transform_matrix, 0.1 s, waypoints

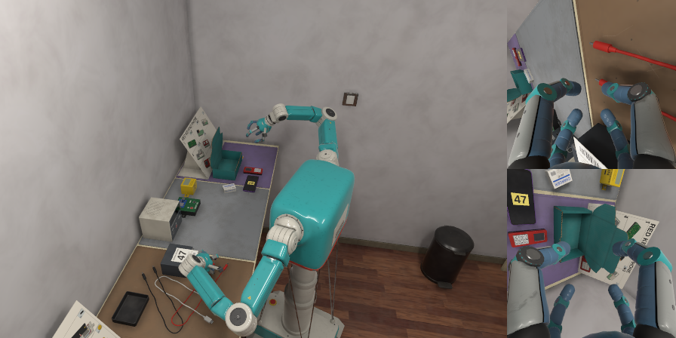R 483 -314 330, 66 12 -74, 73 -33 60, 69, tips 0 -42 123, 41 0 123, 0 41 123, -41 0 123. L 329 334 61, 12 -71 -69, -78 37 -51, 38, tips 0 25 123, 26 0 123, 0 -26 123, -26 0 123. Base. Camera -324 1164 1319, 38 -71 -59, -87 -49 2
right matrix: 0.174 0.728 0.663 0.483 0.935 -0.334 0.122 -0.314 0.310 0.599 -0.739 0.330; gripper: 0.069; thumb: 0.000 -0.042 0.123; index: 0.041 0.000 0.123; middle: 0.000 0.041 0.123; ring: -0.041 0.000 0.123
left matrix: -0.615 -0.780 0.117 0.329 -0.599 0.366 -0.713 0.334 0.513 -0.508 -0.692 0.061; gripper: 0.038; thumb: 0.000 0.025 0.123; index: 0.026 0.000 0.123; middle: 0.000 -0.026 0.123; ring: -0.026 0.000 0.123
base: 0.000 0.000 0.000

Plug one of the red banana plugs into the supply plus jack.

right matrix: 0.168 0.733 0.659 0.483 0.935 -0.331 0.129 -0.314 0.313 0.595 -0.741 0.330; gripper: 0.070; index: 0.042 0.000 0.123; middle: 0.000 0.042 0.123
left matrix: -0.616 -0.779 0.118 0.330 -0.599 0.366 -0.713 0.331 0.512 -0.509 -0.692 0.058; thumb: 0.000 0.025 0.122
